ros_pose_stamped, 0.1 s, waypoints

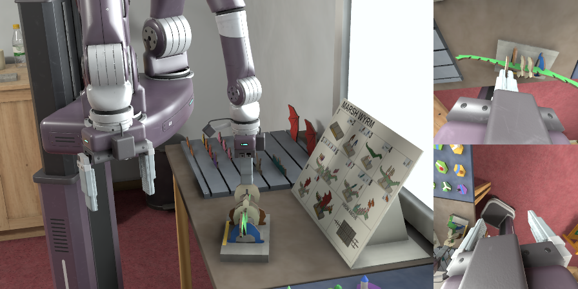R 166 -440 288, 0 0 -100, -71 -71 0, 94. L 296 23 121, 1 0 -100, 13 -99 0, 4. Base. Camera 553 -1306 719, -23 91 -35, 97 23 -4
right_pose: {position: {x: 0.1656, y: -0.4403, z: 0.2876}, orientation: {x: -0.924, y: 0.381, z: -0.001, w: 0.001}}
right_gripper: {position: 0.0940}
left_pose: {position: {x: 0.2958, y: 0.0231, z: 0.1208}, orientation: {x: -0.998, y: -0.065, z: -0.003, w: 0.000}}
left_gripper: {position: 0.0045}
base: {forward: 0.0000, left: 0.0000, turn_left: 0.000}

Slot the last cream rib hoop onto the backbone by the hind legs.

right_pose: {position: {x: 0.1656, y: -0.4395, z: 0.2881}, orientation: {x: -0.924, y: 0.381, z: -0.001, w: 0.000}}
left_pose: {position: {x: 0.2958, y: 0.0231, z: 0.1068}, orientation: {x: -0.997, y: -0.073, z: -0.002, w: -0.001}}
left_gripper: {position: 0.0000}
base: {forward: -0.0002, left: -0.0001, turn_left: 0.000}
